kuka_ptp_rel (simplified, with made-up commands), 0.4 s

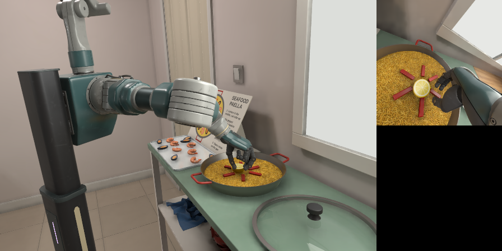R joints 77 105 -98 136 39 -76 101, 327 -434 71, 0 1 -100, 54 -84 -1, 23, tips 14 28 124, 23 65 125, 6 65 125, -10 42 58, -22 41 52. Torso joints 703. Base. Camera -451 -848 475, 75 61 -27, 61 -79 -7

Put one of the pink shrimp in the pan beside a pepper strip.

PTP_REL {A1 -0.51, A2 -12.73, A3 3.13, A4 4.24, A5 0.02, A6 -7.53, A7 2.33}
GRIP(47.5)
SET_thumb({thumb_x 0.1, thumb_y -5.8, thumb_z 0.1})
SET_index({index_x 0.0, index_y 6.5, index_z 0.0})
SET_middle({middle_x 0.0, middle_y 6.8, middle_z 0.0})
SET_ring({ring_x 0.0, ring_y -1.6, ring_z 5.0})
SET_little({little_x 0.4, little_y -1.0, little_z 2.8})
